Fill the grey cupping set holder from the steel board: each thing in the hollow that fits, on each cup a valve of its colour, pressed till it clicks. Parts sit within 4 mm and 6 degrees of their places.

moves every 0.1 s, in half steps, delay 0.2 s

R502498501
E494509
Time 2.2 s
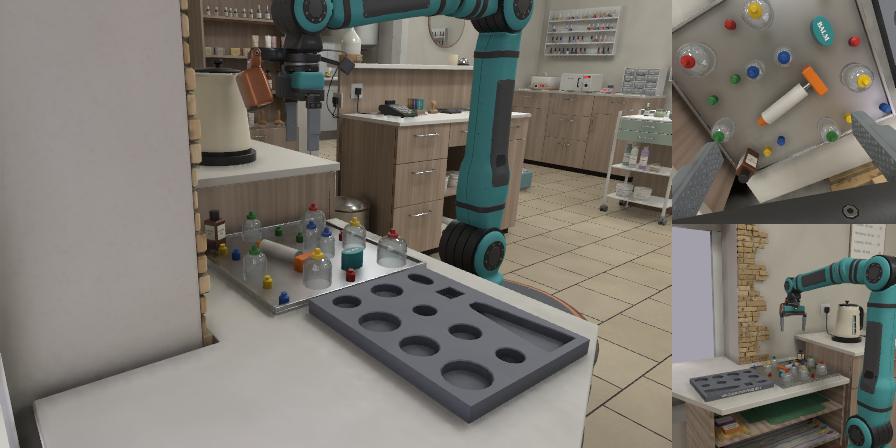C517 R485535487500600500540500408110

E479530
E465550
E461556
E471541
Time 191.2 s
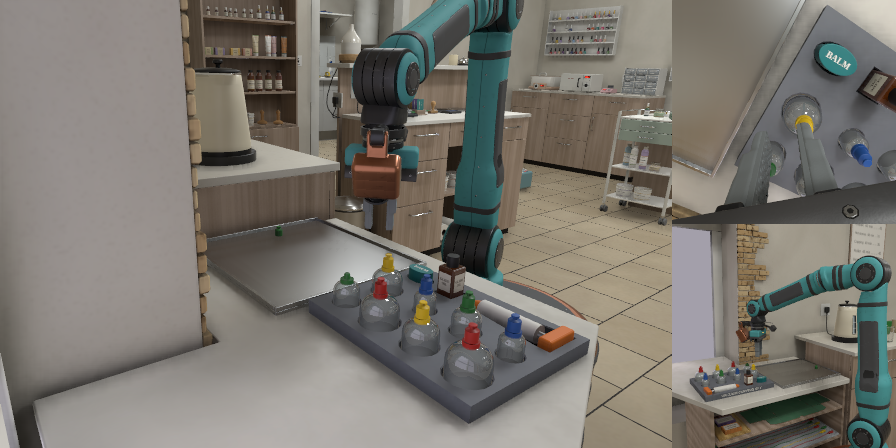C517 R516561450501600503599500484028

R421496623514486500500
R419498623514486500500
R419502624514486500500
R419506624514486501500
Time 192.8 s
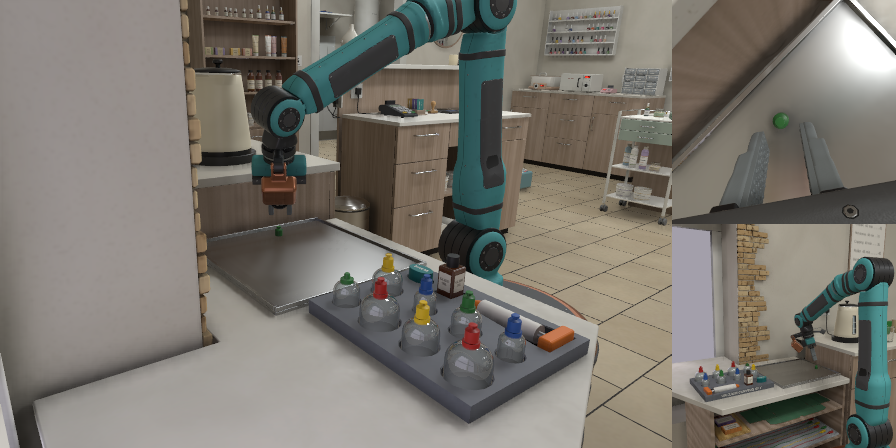C517 R470579519498595530599499510028

R500504504
hold
hold
hold
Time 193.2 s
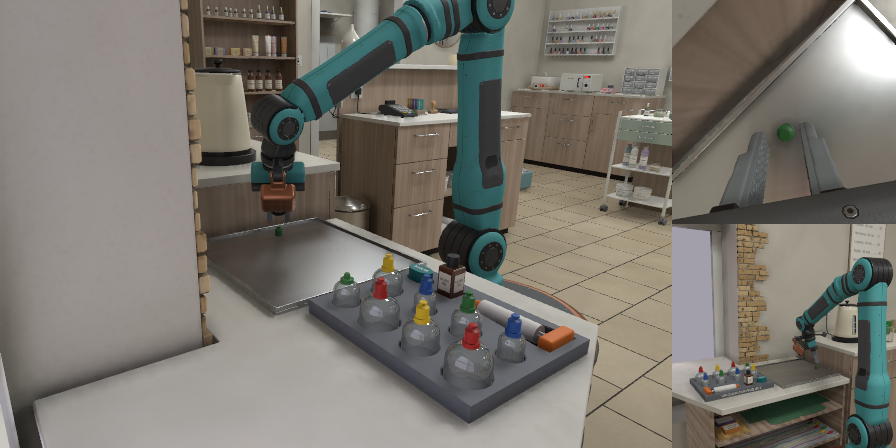C517 R470582521497595530599500511028

hold
hold
R502498498
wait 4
R502510504
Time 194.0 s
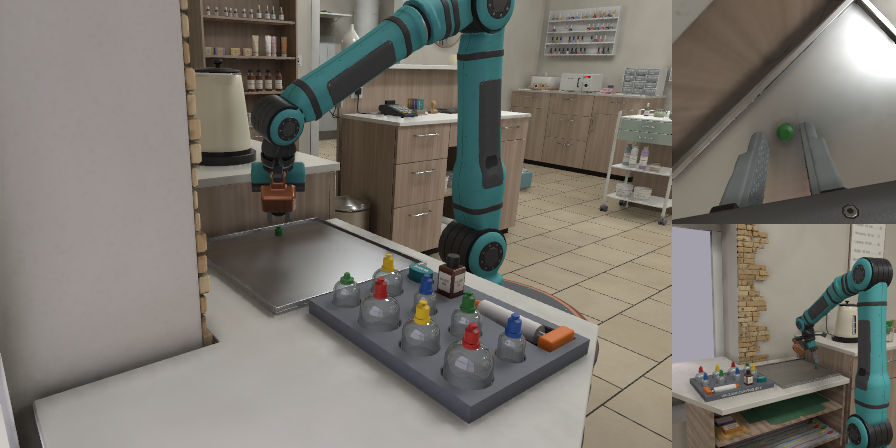C517 R470582520497595530599500511028

R501520508
R501526510
R499524510
R499516506
hold
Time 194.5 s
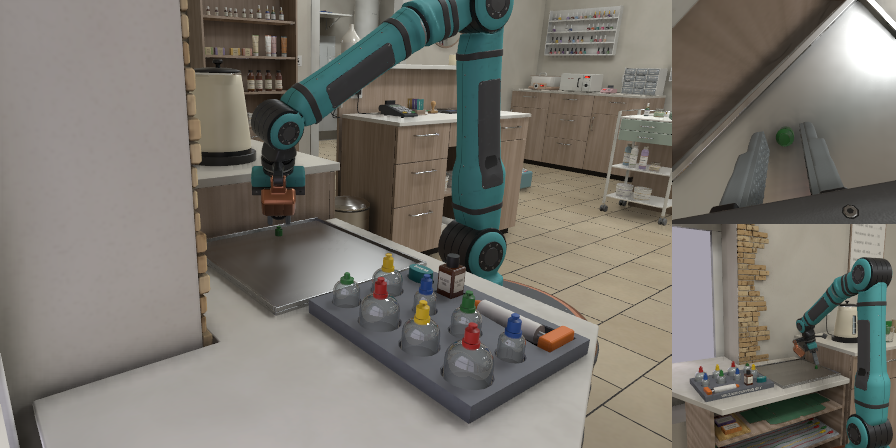C517 R470585522497595530599500511028

hold
R502498502500500500472
hold
hold
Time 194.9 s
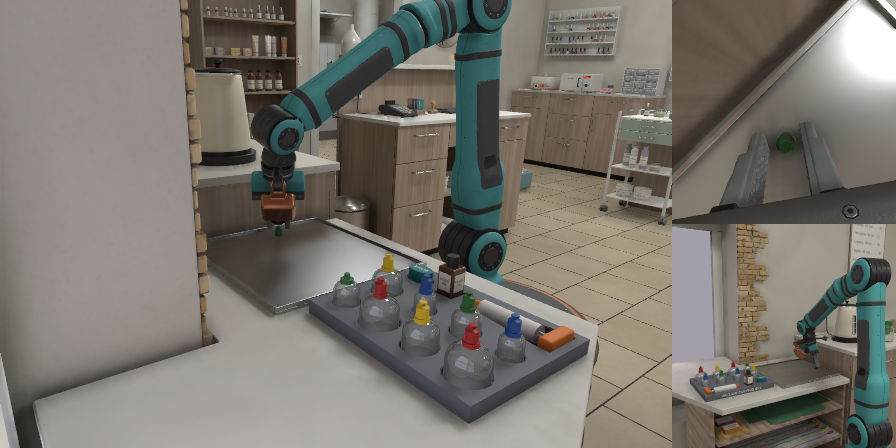C517 R469587522497595530599500511028

hold
hold
hold
R503482490
R506464479
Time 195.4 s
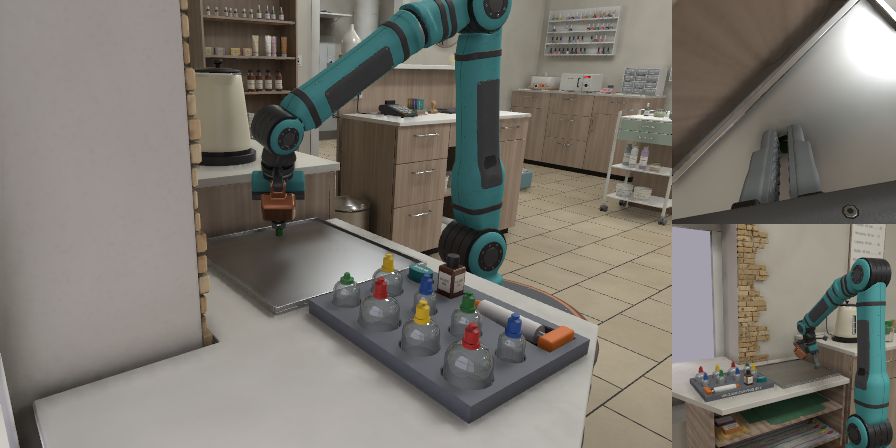C517 R469586522497595530599500511009

R517448454
R528442429
R538442408
R544442394
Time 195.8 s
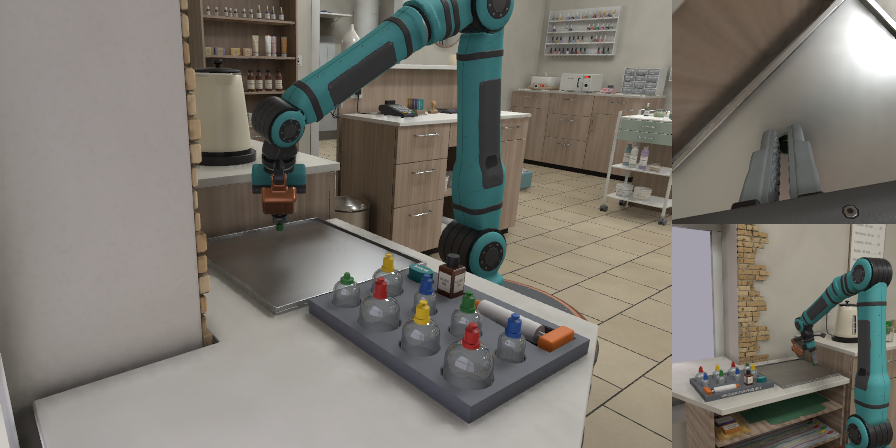C517 R471580516497595531599500511009

R546444388
R549448385
R551456383
R551464381
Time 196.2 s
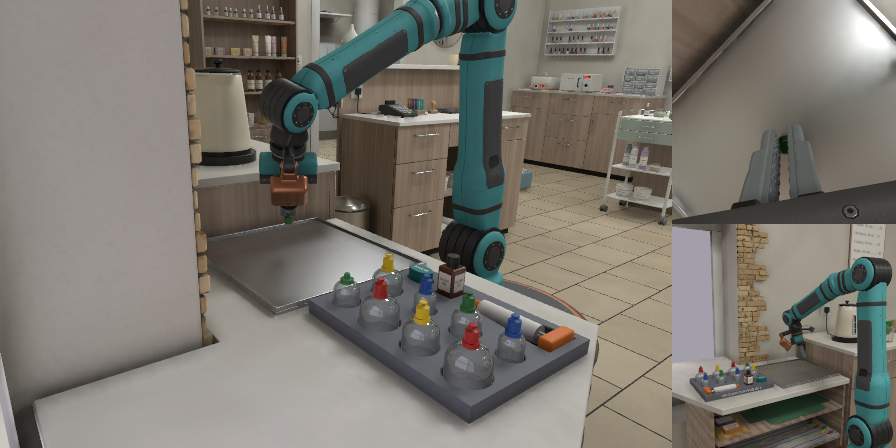C517 R478571498496595531599500511009

R551474379
R552482377
R554490375
R554496375
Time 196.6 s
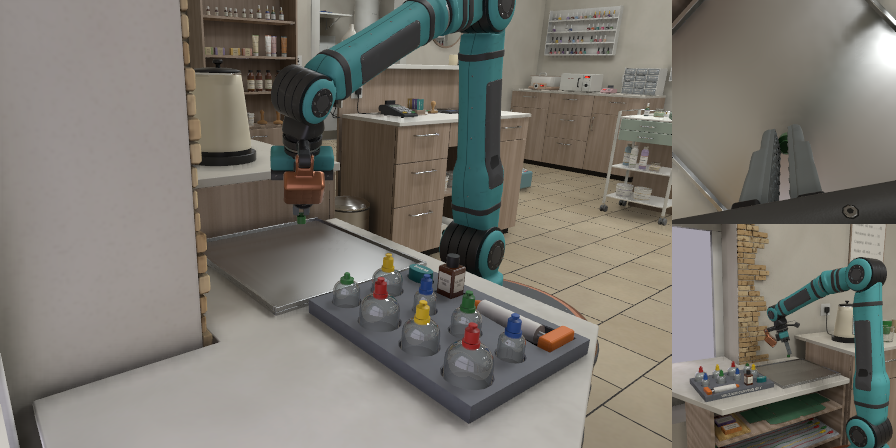C517 R487566478496595531599500511009

R554498375
R554500377
R552500375
R552502377
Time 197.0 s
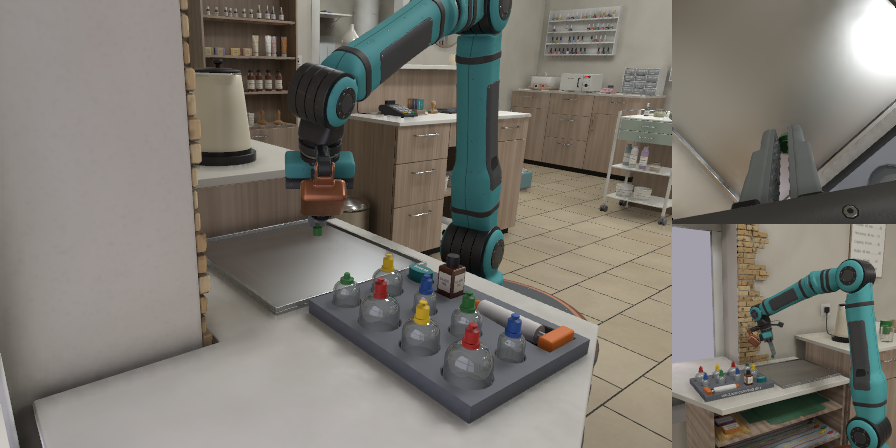C517 R494566460496595531599500511009

R549504387
R543506400
R533510421
R524512444
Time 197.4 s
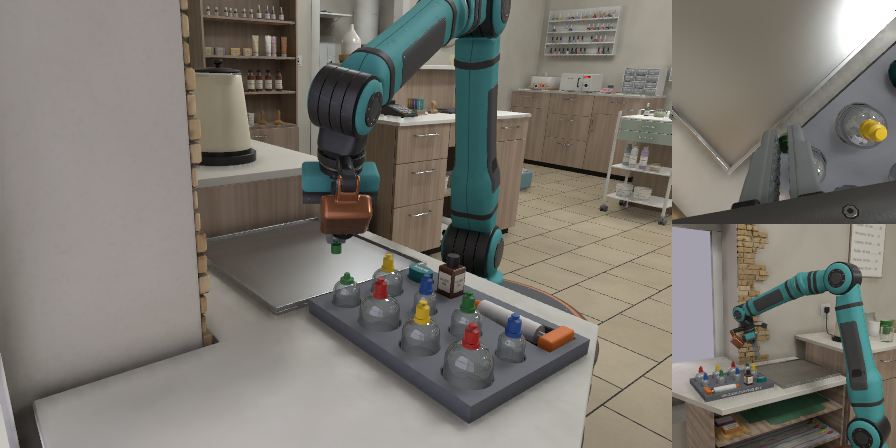C517 R503566438496595531599500511009

R513508469
R507504487
hold
hold
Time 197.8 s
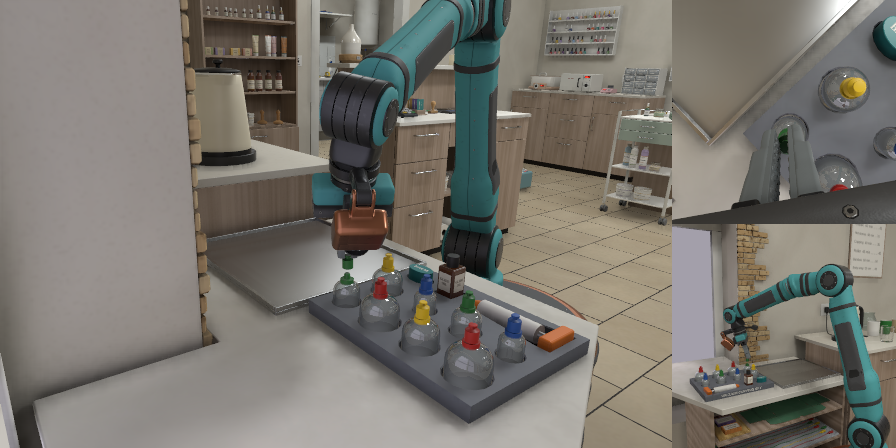C517 R506568431497595531599500511009

hold
hold
hold
R500496504
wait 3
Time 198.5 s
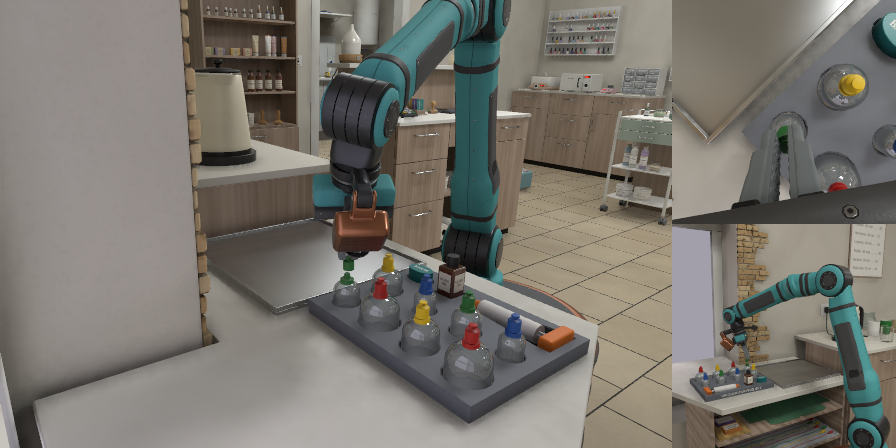C517 R506568431497595531599500511009

hold
R500502502
R500506504
R500512504
R502516502
R502522502
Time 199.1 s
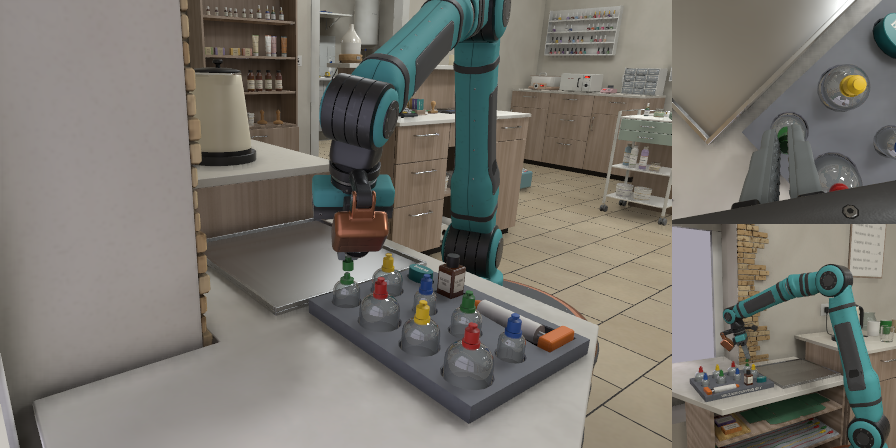C517 R506569431497595531599500511009

R502526502
R502528502
R502528502
R500530502
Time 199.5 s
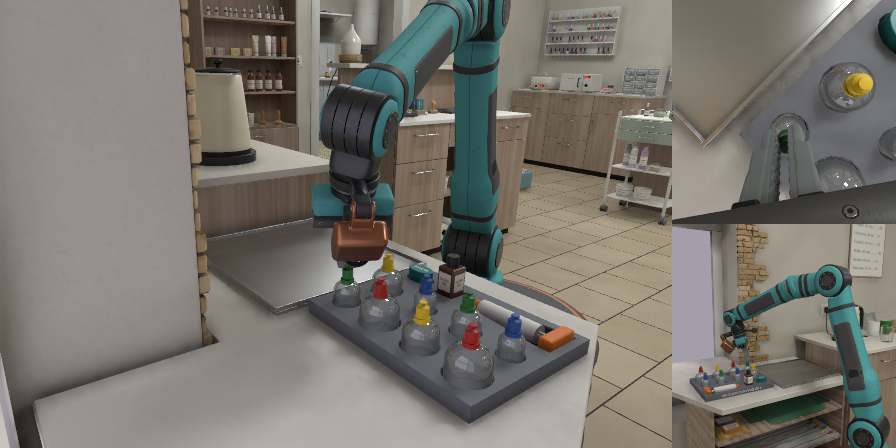C517 R506572431497595530599500511009

hold
hold
hold
R502514502
R502502502
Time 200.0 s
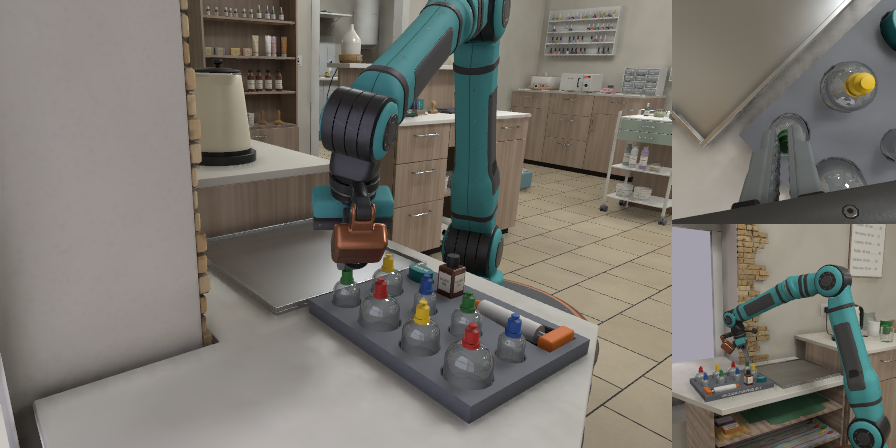C517 R506573431497595531599500511009

R502494504
R502488504
R502486504
hold
hold
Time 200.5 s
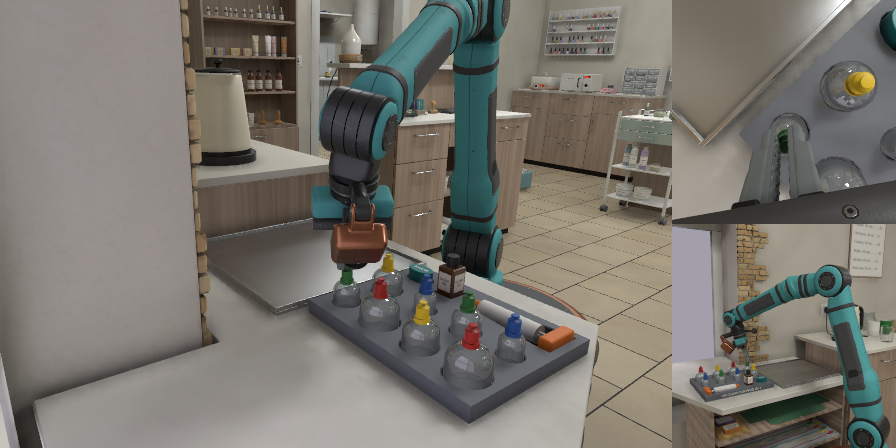C517 R506572431497595531599500511009

hold
hold
R502502502
R502506502
hold
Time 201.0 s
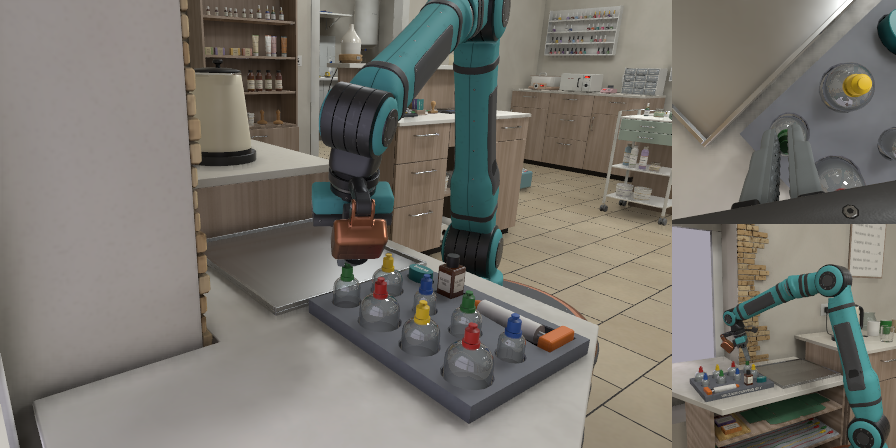C517 R506571431497595531599500511009

R500502502500500500514
hold
hold
hold
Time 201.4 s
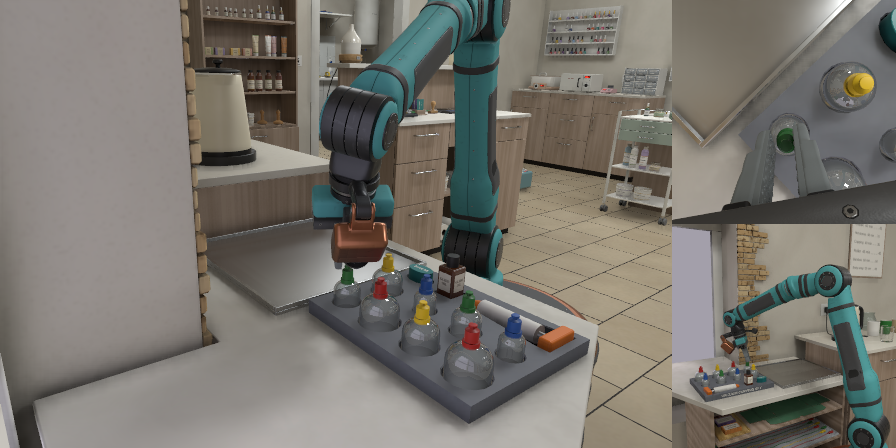C517 R506572431497595531599500511023

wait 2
R502482496
R505464490
R510438481
R517418472
R524404464
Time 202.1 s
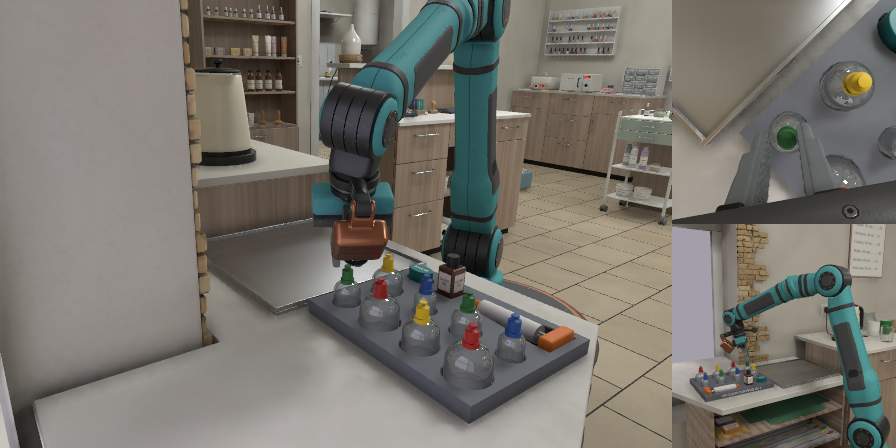C517 R506570430497595531599500511023

R531400459500500500537
R539402458
R545412455
R552438449
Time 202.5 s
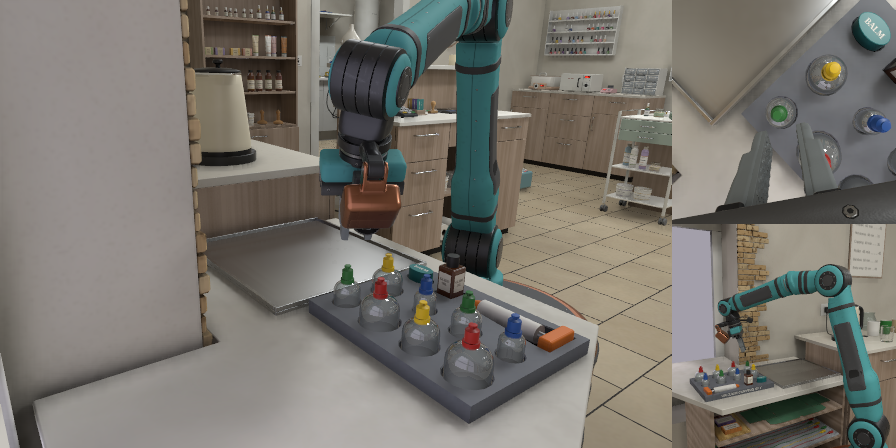C517 R510555424497595530599500511042

R552466443
R546488447
R537496458
R523498474
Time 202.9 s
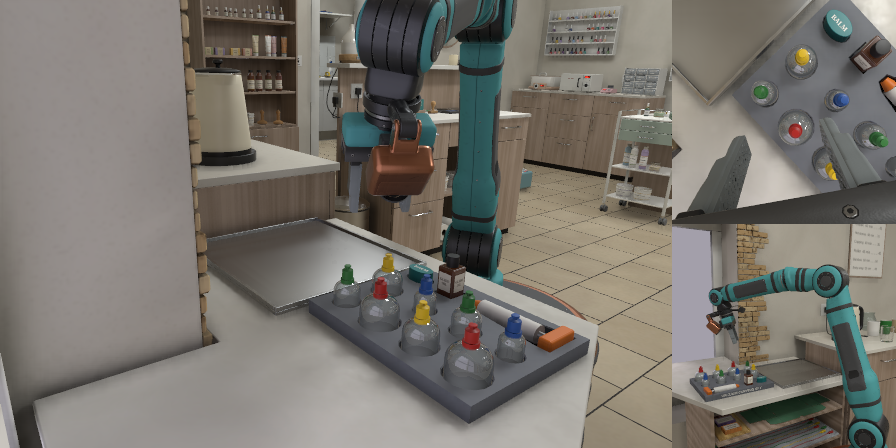C517 R518545415496595531599500511060

hold
hold
hold
hold
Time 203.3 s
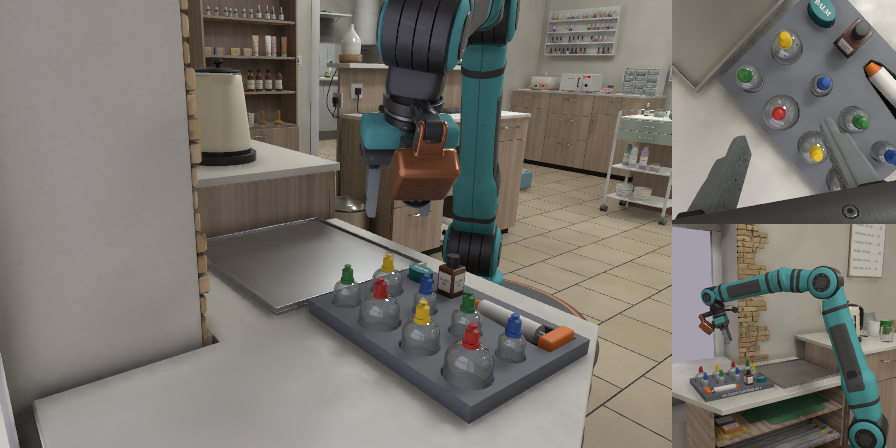C517 R521545411497595531599500511060

hold
hold
hold
hold
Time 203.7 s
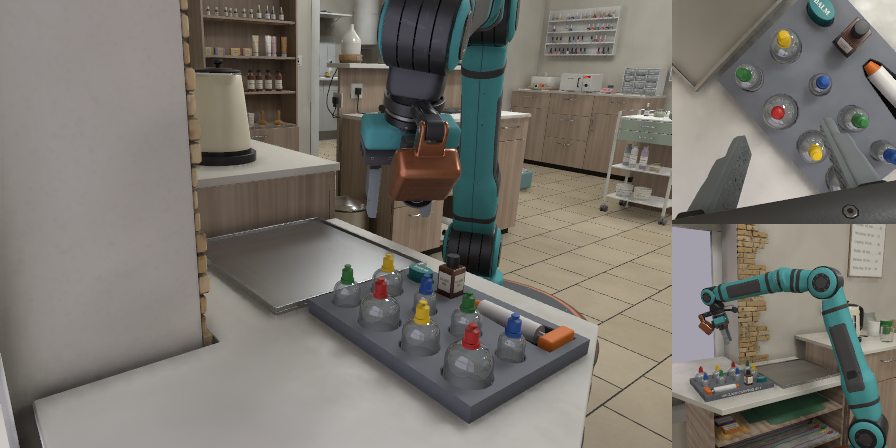C517 R522545410497595531599500511060

hold
hold
hold
hold
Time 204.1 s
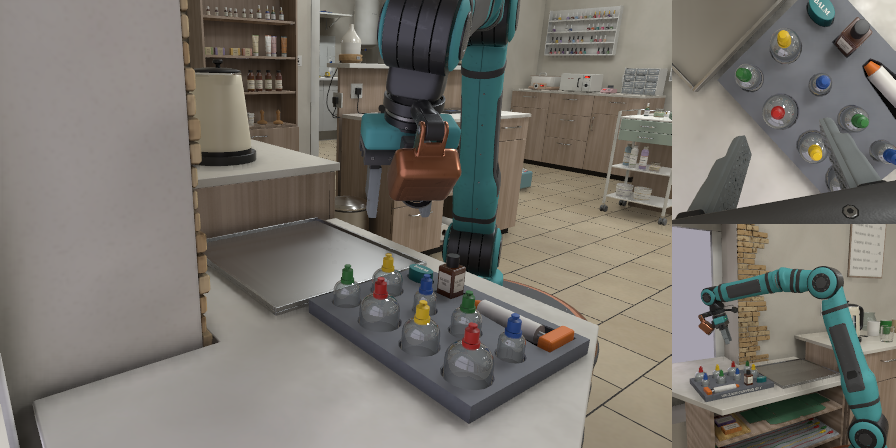C517 R522545410497595531599500511060

done
